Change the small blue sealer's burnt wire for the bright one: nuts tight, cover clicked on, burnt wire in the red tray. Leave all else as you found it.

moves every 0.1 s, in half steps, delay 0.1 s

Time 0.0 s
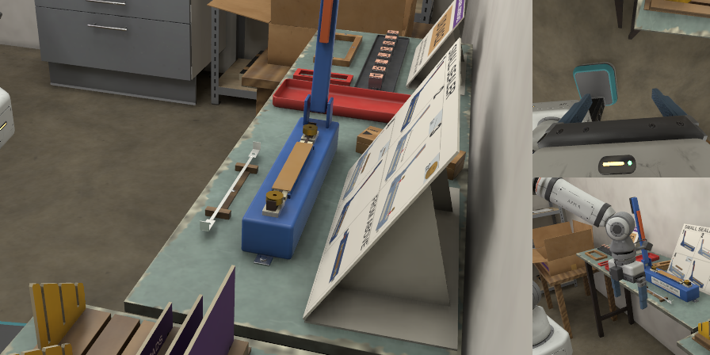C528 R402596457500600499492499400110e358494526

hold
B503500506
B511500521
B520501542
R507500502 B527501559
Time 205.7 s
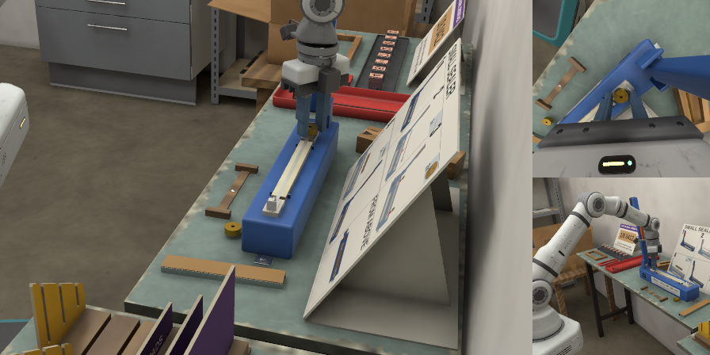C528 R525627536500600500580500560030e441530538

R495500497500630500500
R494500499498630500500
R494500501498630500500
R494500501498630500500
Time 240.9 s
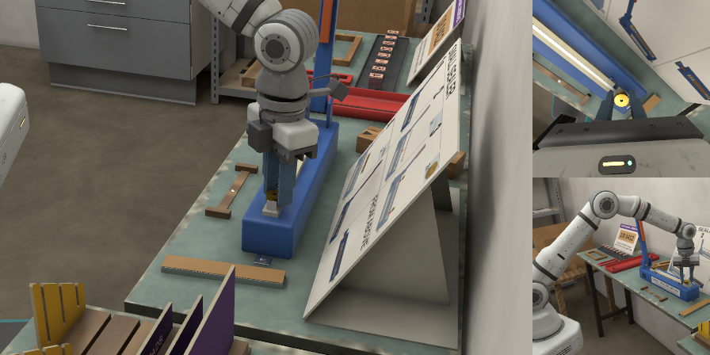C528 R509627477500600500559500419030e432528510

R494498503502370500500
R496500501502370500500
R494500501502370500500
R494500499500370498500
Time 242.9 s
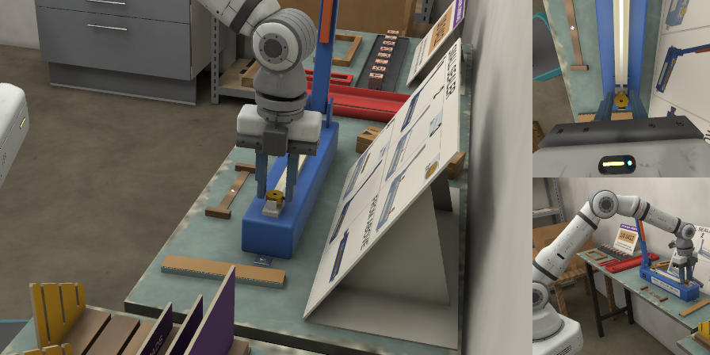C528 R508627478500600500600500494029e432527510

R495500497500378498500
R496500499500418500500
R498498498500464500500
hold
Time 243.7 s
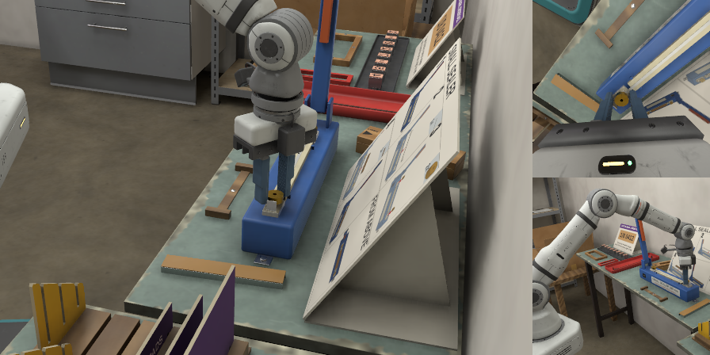C528 R508627477500600500581500558029e431527510

R505500503500628500500
R504500501500630502500
R504500499500630502500
R504500499500630502500
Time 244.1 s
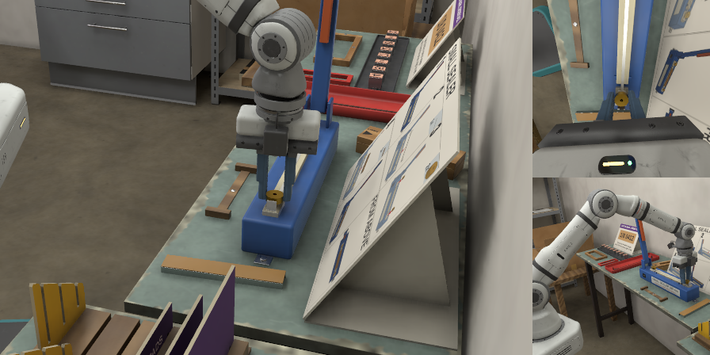C528 R509627478500600500597500477024e432527510

R504500497500632500500
R504500497500616500510
R500500500500532500506
R498500502500438500500
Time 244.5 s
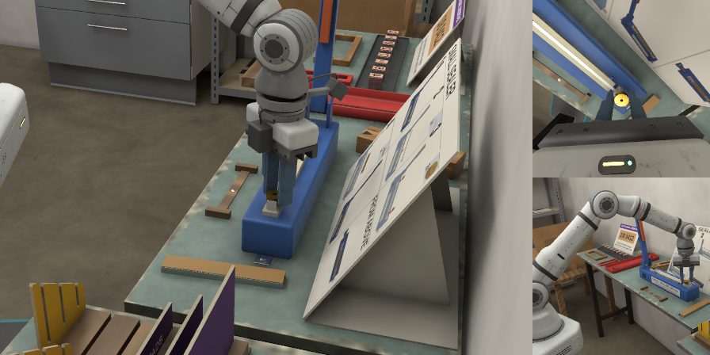C528 R509627477500600500550500413031e432528510

R496500503500382500500
R494500503500370500500
R494500501500370500500
R494498501500370498500
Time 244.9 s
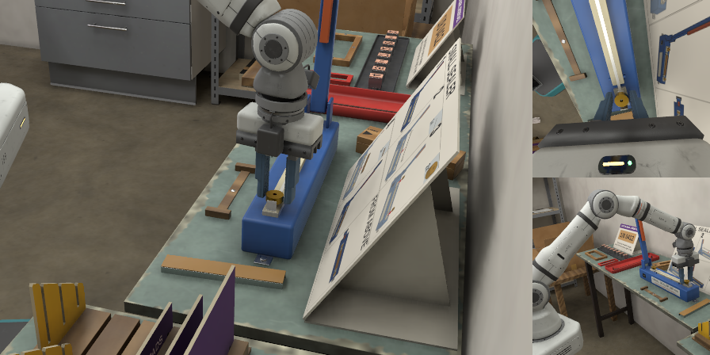C528 R509627478500600500596500472030e432528510

R494498499500370498500
R496498499502386500490
R498500498500468500500
R502500500500560500500
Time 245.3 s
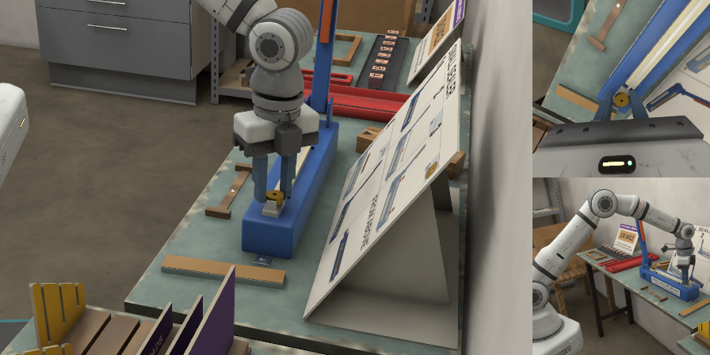C528 R508627477500600500587500550027e431527510

R504500501498618500500
R504500501500630502500
R506500499500630500495
R504500497500630500500
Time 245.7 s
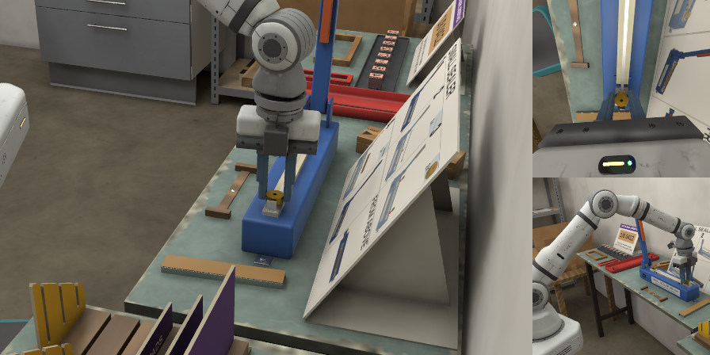C528 R509627478500600500597500477024e432527510

R504500497500632500500
R502500498500616502510
R500500500500532502505
R496500503500438500500
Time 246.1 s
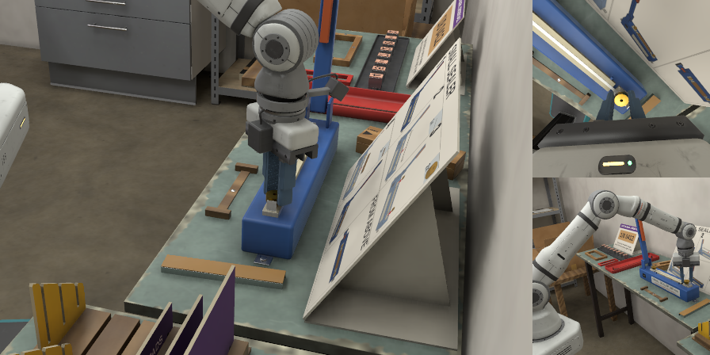C528 R509627477500600500550500413024e432528510

R496500503500382498500
R494498503500370498500
R494500503500370500500
R494498501500370500500
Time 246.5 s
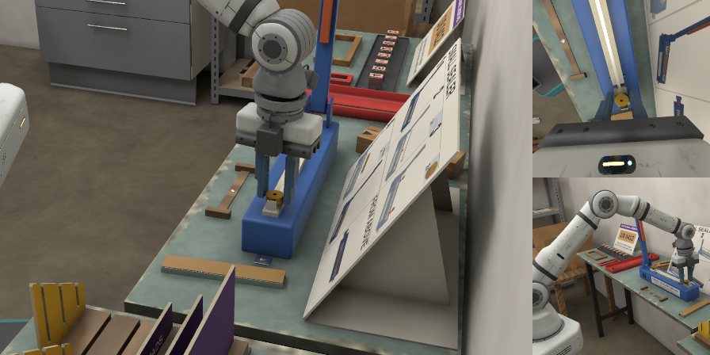C528 R508627478500600500599500483029e432527510

R496500499502370500500
R495498497502386500490
R498500500500468500500
R502498502498560500500
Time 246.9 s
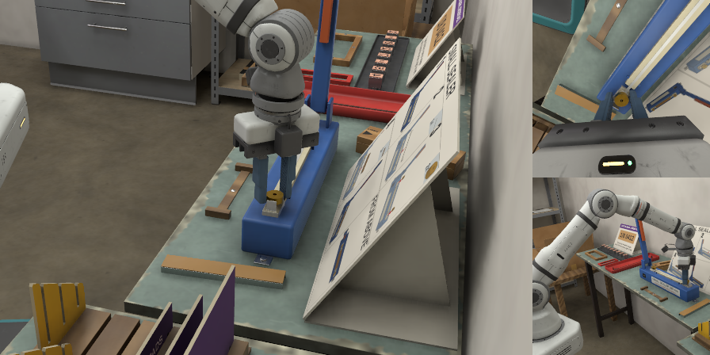C528 R508627477500600500587500550026e432527510

R504500501500618500500
R504500501500630500500
R504500499500632500500
R504500497500630502500
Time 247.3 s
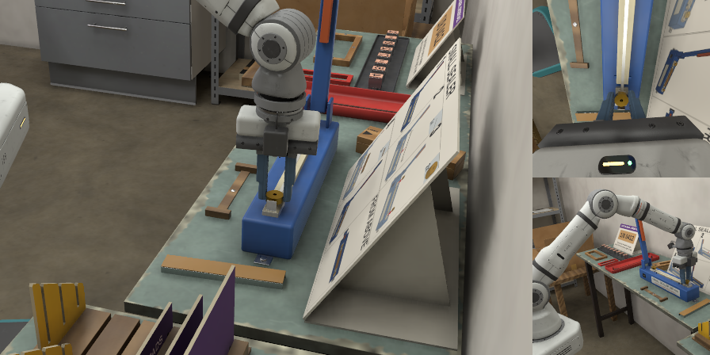C528 R509627478500600500597500477024e432527510

R504500497500630502500
R504500497500614502510
R500500500500532500505
R498500502500440500500
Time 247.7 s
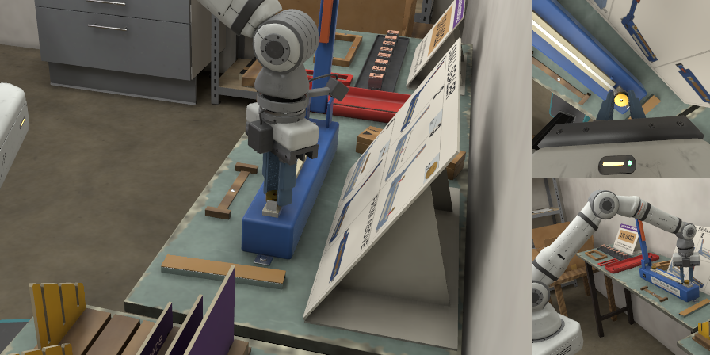C528 R509627477500600500550500413024e433528510

R495500505500382500500
R494500503500370500500
R494500501502370500500
R494498499502370500500
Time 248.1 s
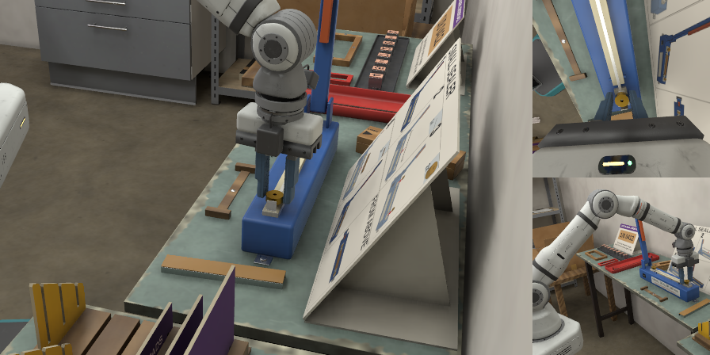C528 R508627478500600500598500483029e432527510

R494498499500370498500
R496498499500378498500
R498500498500418500500
hold
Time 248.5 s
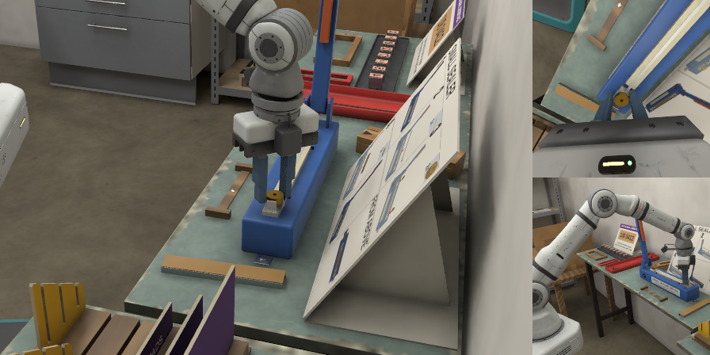C528 R508627477500600500584500554029e431527510

R500500500500494500500
hold
hold
R500500502500550500490
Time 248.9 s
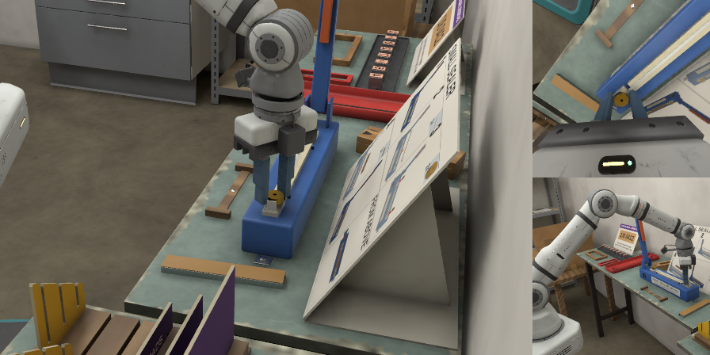C528 R508627477500600500580500559029e432527510

R503500504500600500500
R505500503500628500500
R504500501500630500500
R504500499500630502500
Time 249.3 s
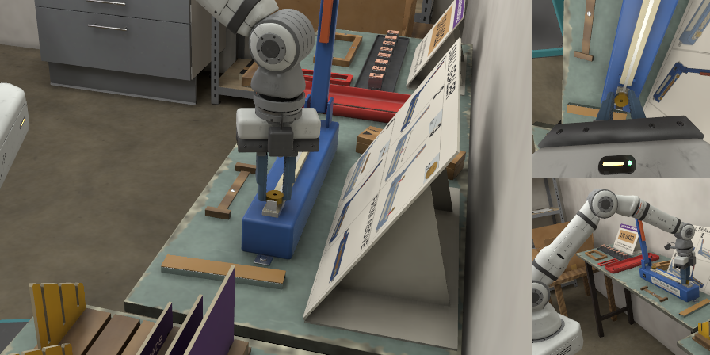C528 R508627478500600500600500499024e432527510

R504500497500630502500
R503500495500630502500
R501500496498614502510
R498500498500532502505
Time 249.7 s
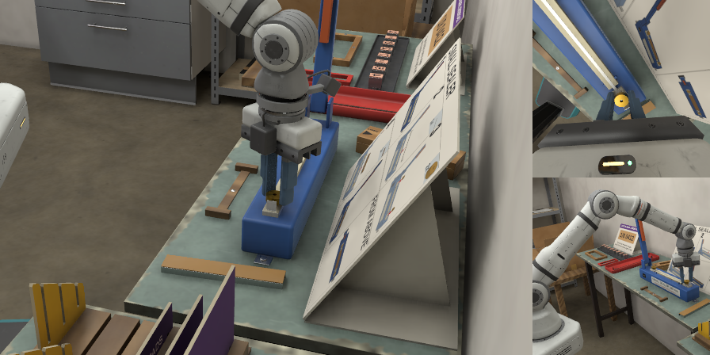C528 R510627477500600500562500422024e432528510

R496500503500440500500
R496498503500384500500
R495498505500370500500
R494500503500368500500
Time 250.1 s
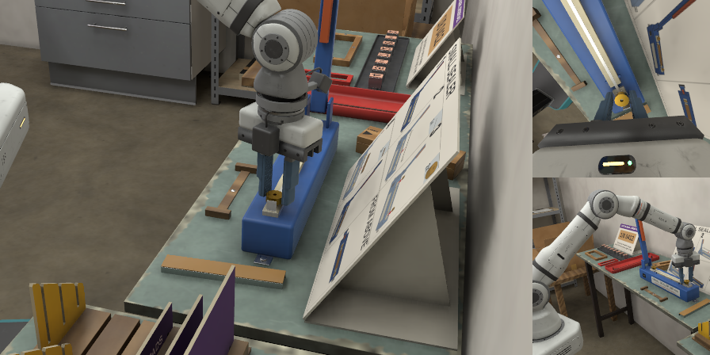C528 R509627477500600500587500451029e432528510

R494500501502368498500
R496498499502370498500
R495498497500386500490
R498500498500470500500
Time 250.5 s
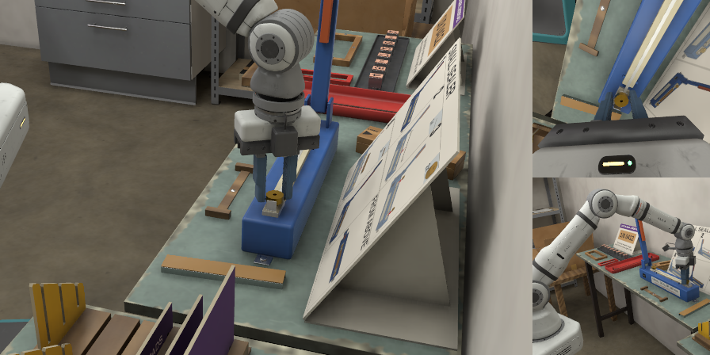C528 R508627478500600500593500537029e432527510

R502500502500562500500
R504500501500618500500
R504500501500628500500
R504500499500630502500
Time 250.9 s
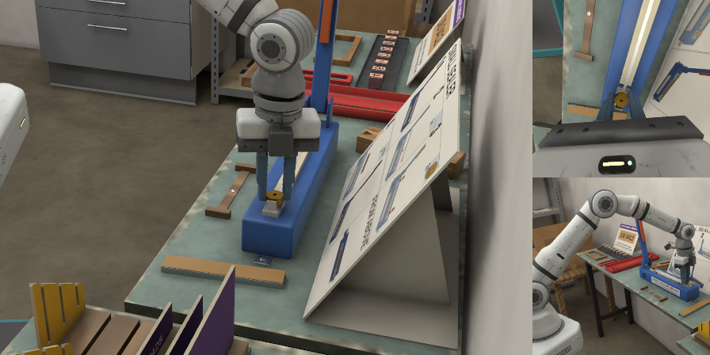C528 R508627478500600500600500499024e432527510

R504500499500632502500
R504500497500632502500
R502500498500614502510
R500500500500530502506
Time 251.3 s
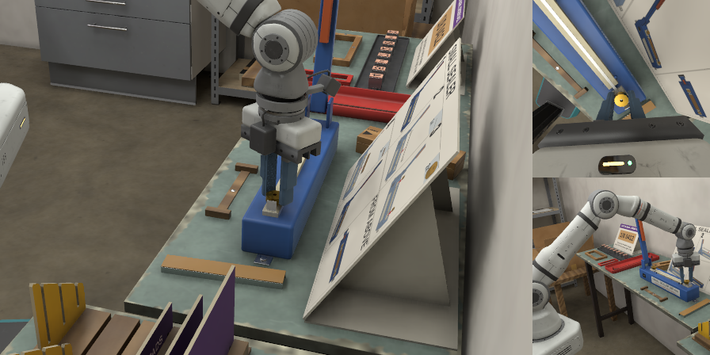C528 R509627477500600500555500416024e432528510

R496500503500438500500
R495500505500382500500
R494498503500372500500
R494498501500370500500
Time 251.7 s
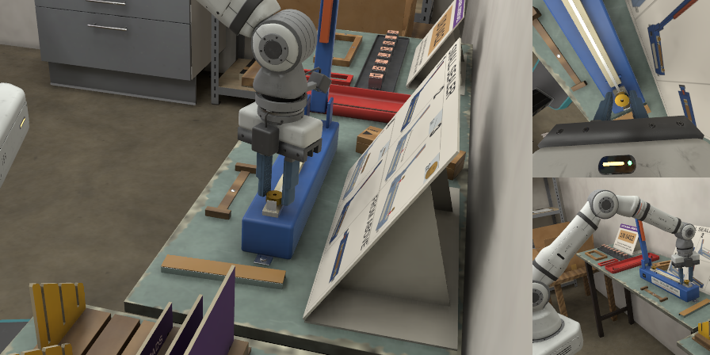C528 R509627478500600500592500461030e432527510

R496500499502370500500
R494500499502370498500
R496500499502386498490
R498498500500468500500
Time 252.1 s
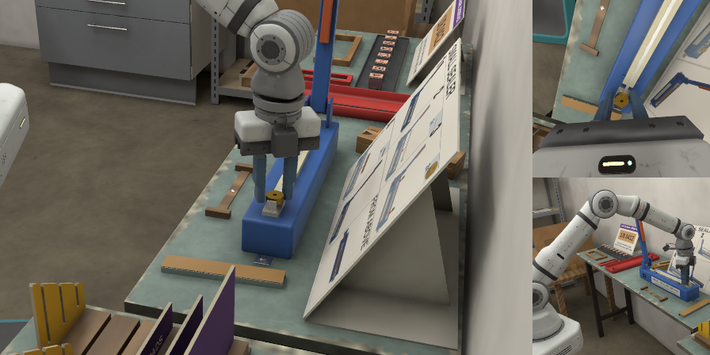C528 R508627478500600500593500537030e432527510

R502498502498560502500
R504500501498618500500
R504500499498630500500
R504500499500630500495
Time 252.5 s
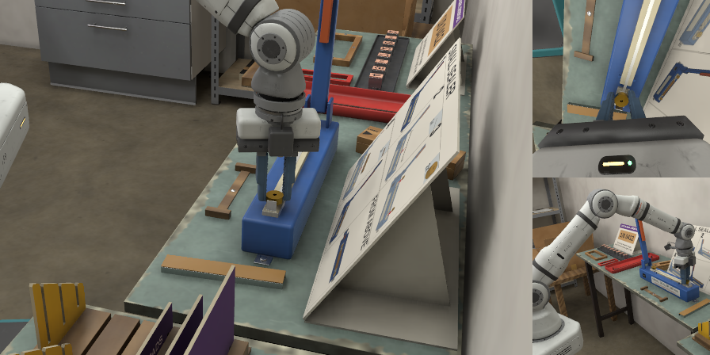C528 R508627478500600500600500499024e432527510

R504500497500630502500
R504500497500632502500
R501500496500616502510
R498500498500532500506
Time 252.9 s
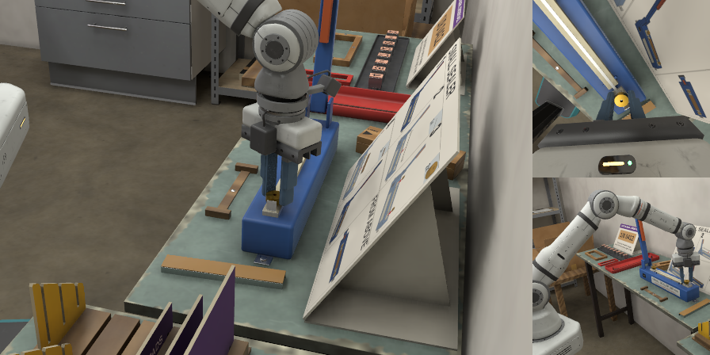C528 R509627477500600500562500421024e432528510

R496500503500438500500
R497498505500382500500
R497498505500370500500
R494500501502370500500
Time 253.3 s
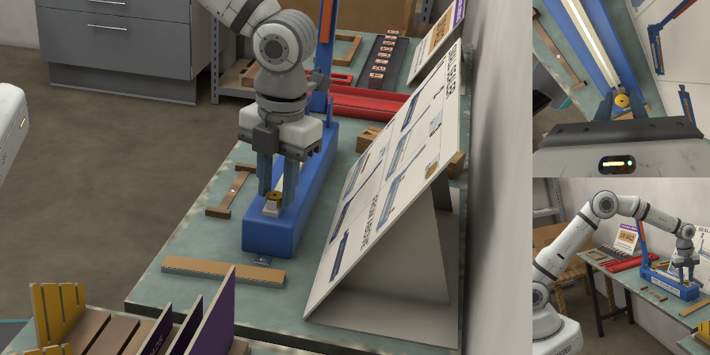C528 R509627478500600500592500461030e432527510

R494500501502370500500
R494500499500370500500
R496498499500376498500
R496498499500418498500
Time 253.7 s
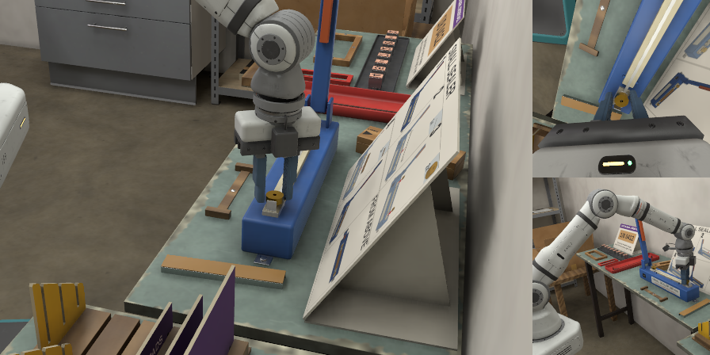C528 R508627478500600500589500547030e432527510

hold
R500500500500494500500
hold
hold
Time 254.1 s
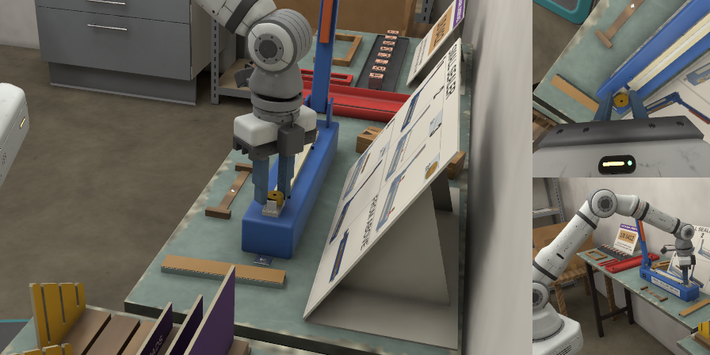C528 R508627477500600500580500560030e431527510

R500500500500540500490
R502500502500580500500
R504500501500602502500
R504500501500604502500
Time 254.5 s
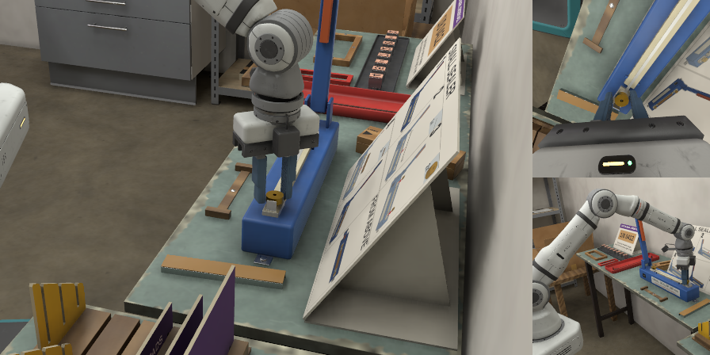C528 R508627478500600500596500529030e431527510

R504500499500604500500
R504498499500604500500
R504498497500604500500
R504500497500590502500
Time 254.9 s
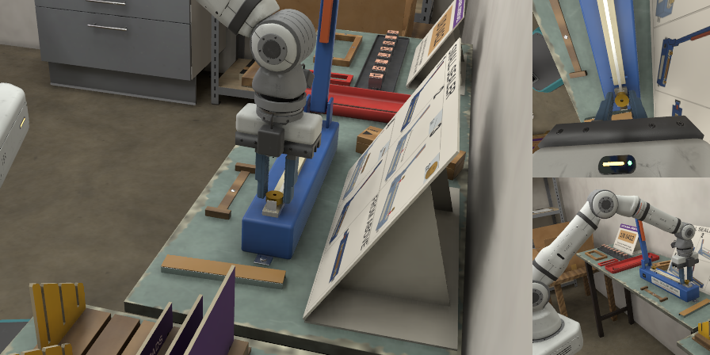C528 R509627478500600500591500459025e432527510

R500500500498524500505
R496500501500450500500
R494500501500406500500
R496500501500398500500
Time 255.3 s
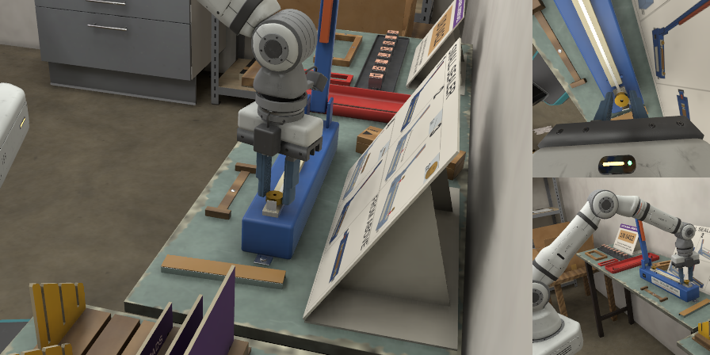C528 R509627478500600500590500456030e432528510

R496500501500396500500
R496500501500396500500
R496498499502396500500
R496498499502410498490
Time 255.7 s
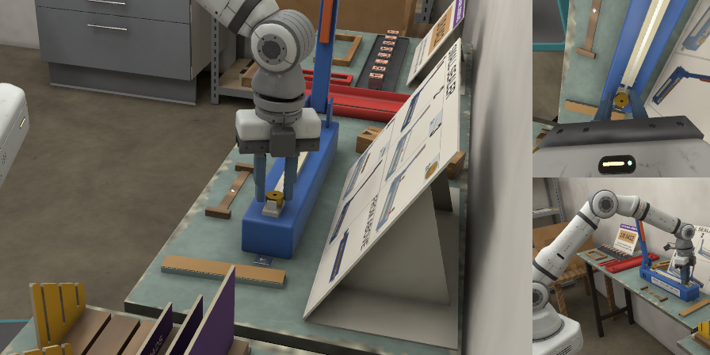C528 R508627478500600500597500526030e432527510

R498498500500476498500
R502500500500548500500
R504500501500594502500
R504500501500604502500
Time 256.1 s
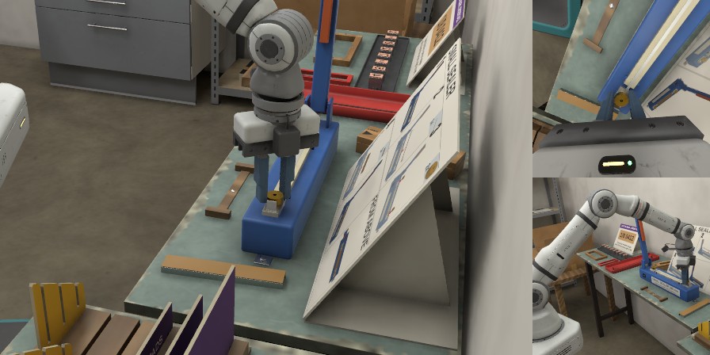C528 R508627478500600501598500521025e432527510

R504500499498604500500
R504500499498604500500
R504500497500604500500
R502500498500592500510
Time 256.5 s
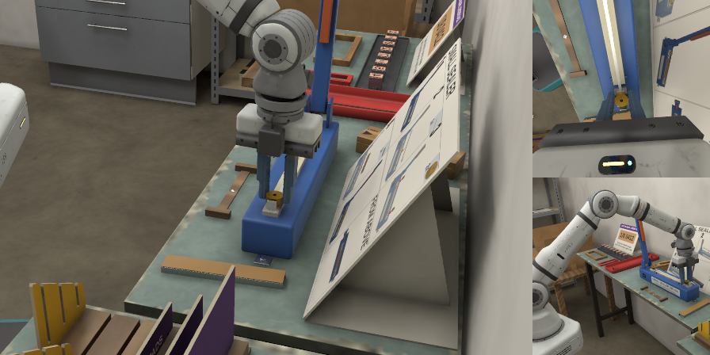C528 R509627478500600500591500460025e432527510

R500500500500524500505
R496500501500450500500
R496500503500406500500
R496500501500398500500
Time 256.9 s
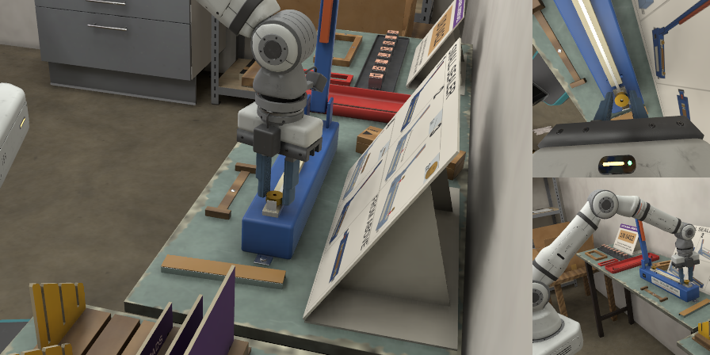C528 R509627477500600500590500456030e432528510

R496500501500396500500
R494498499500396500500
R496498499500396500500
R496498499502410500490
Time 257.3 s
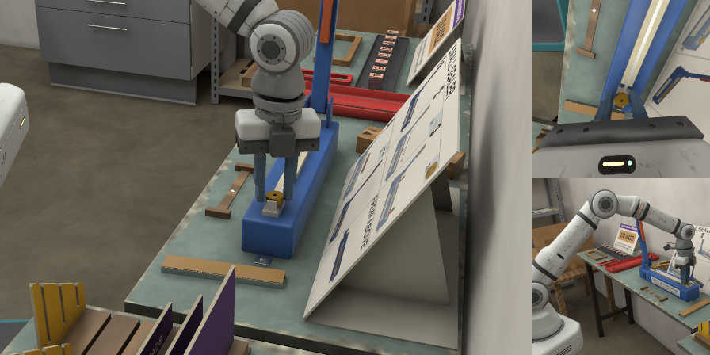C528 R508627478500600500597500526030e432527510

R500500500502476500500
R502500502500548500500
R504500501498594500500
R504500501498604500500
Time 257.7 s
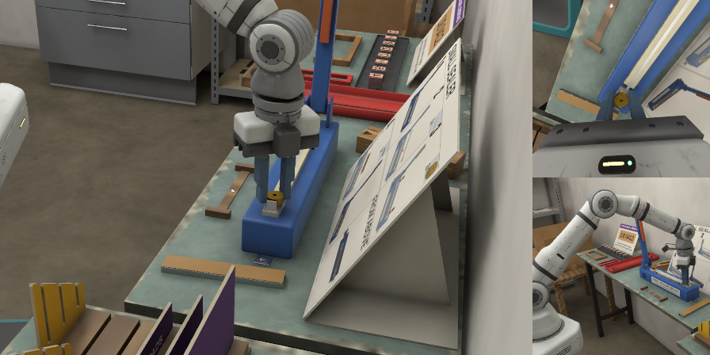C528 R508627478500600500598500521025e432527510

R504500499500604500500
R504500499500604500500
R504500499500604500500
R502500498500590502510
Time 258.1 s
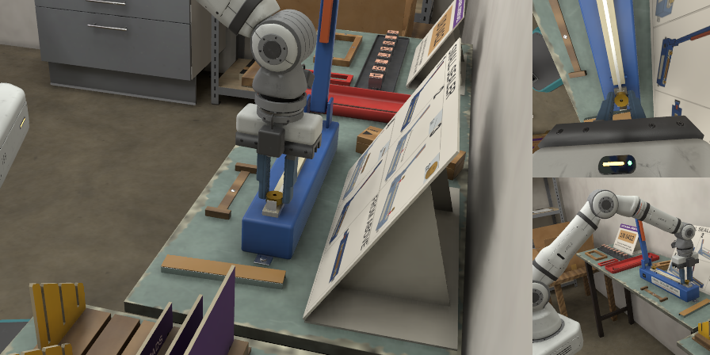C528 R509627477500600500591500459025e432527510

R500500500500524500505
R498500502500452500500
R496500503500406500500
R496500501500396500500
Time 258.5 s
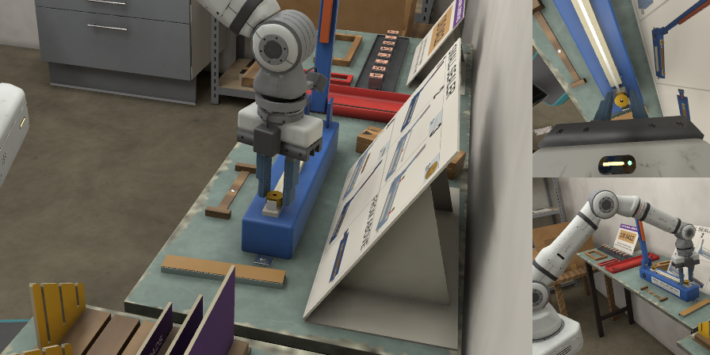C528 R509627478500600500590500456030e432528510

R494500499500396500500
R494498499500396500500
R496498499502396500500
R496498499502404500500
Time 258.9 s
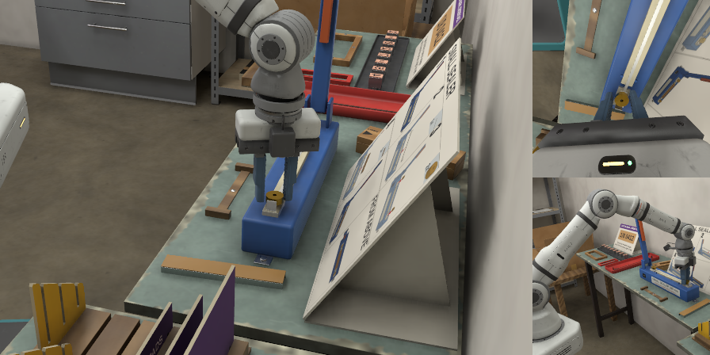C528 R508627478500600500597500526030e432527510

R498500498500436500500
hold
hold
hold
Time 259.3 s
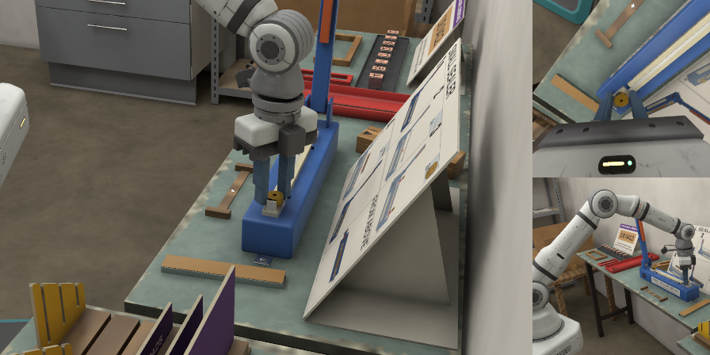C528 R508627477499600500580501560030e432527510

hold
R500498500500510500500
R502500498500518500470
R502500498500516500500
hold
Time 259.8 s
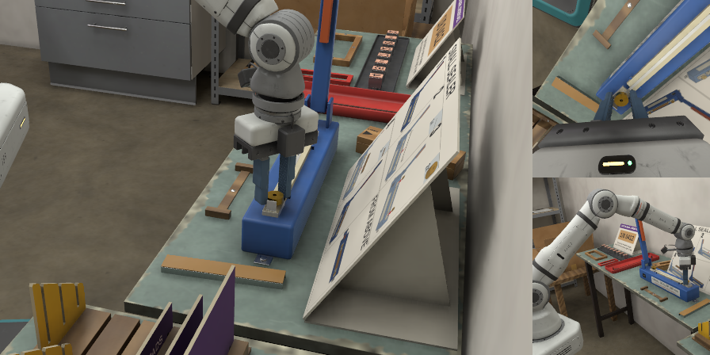C528 R508627477500600500584501554030e432527510

hold
R500500500500504498500
R500500500500524498500
R500500500500548500500
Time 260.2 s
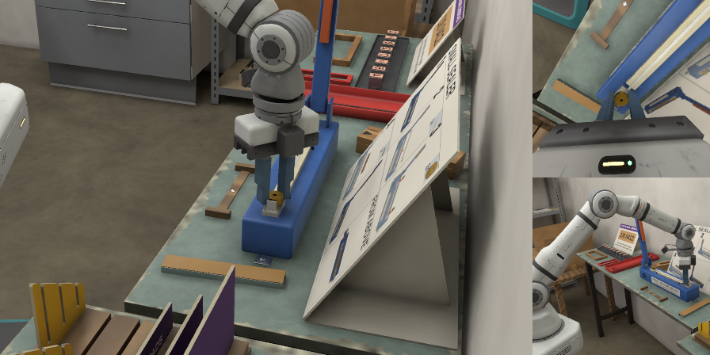C528 R508627477500600500586500551024e432527510

R502500500500564500500
R502500500500566500500
R500500500500558500500
R500500500500546500500
